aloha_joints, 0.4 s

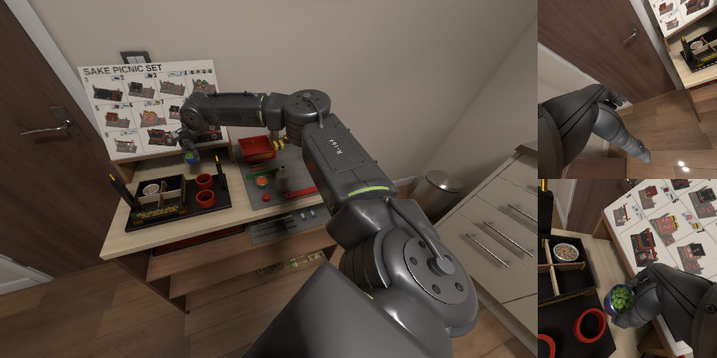R joints 103 35 -108 70 86 -51 29, 688 -206 965, -1 0 -100, 99 17 0, 31, tips 12 10 104, 12 69 105, 5 38 53, -8 35 47, -18 35 43. L joints 8 116 20 115 107 -71 33, 429 342 1162, 0 0 -100, -100 0 0, 81, tips 13 10 103, 18 -89 104, 3 -90 105, -11 -90 102, -24 -88 86. Torso joints 655. Base. Head -42 43. Camera 115 -55 1331, 54 -50 -68, -67 -74 0
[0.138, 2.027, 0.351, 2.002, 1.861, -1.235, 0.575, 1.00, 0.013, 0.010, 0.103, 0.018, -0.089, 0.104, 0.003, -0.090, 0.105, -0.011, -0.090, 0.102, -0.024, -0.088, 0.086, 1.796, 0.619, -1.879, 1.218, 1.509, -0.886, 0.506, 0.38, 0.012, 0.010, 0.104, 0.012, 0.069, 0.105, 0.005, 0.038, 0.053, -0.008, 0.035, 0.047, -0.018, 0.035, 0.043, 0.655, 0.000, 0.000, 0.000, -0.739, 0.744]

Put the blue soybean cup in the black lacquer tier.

[0.140, 2.025, 0.350, 2.004, 1.860, -1.235, 0.576, 1.00, 0.013, 0.010, 0.103, 0.018, -0.089, 0.104, 0.003, -0.090, 0.105, -0.011, -0.090, 0.102, -0.024, -0.088, 0.086, 1.699, 0.429, -1.818, 1.097, 1.539, -0.836, 0.389, 0.20, 0.013, 0.026, 0.103, 0.014, 0.053, 0.104, 0.005, 0.038, 0.053, -0.008, 0.035, 0.047, -0.018, 0.035, 0.043, 0.655, 0.000, 0.000, 0.000, -0.738, 0.744]
